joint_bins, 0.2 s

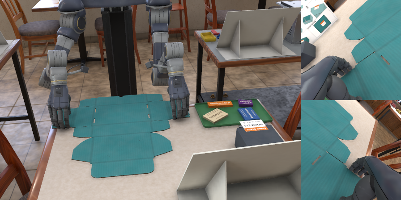R joints 34 45 -43 94 25 -96 18, 547 -219 774, -11 0 -99, 99 -1 -11, 70, tips 15 4 124, 21 88 125, 4 91 125, -12 90 122, -27 91 108. L joints -5 37 9 94 -4 -100 -5, 549 206 774, -11 0 -99, -99 0 11, 71, tips 15 -4 124, 21 -91 126, 4 -89 125, -12 -90 122, -27 -91 108. Torso joints 410. Base. Camera 1588 31 1428, -86 7 -50, 10 99 -4

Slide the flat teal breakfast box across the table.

128 128 128 129 128 127 128 179 128 128 128 128 128 128 128 127 128 128 128 128 128 128 128 128 128 128 128 129 128 126 179 128 128 128 128 129 128 128 128 128 128 128 128 128 128 128 128 128 128 128
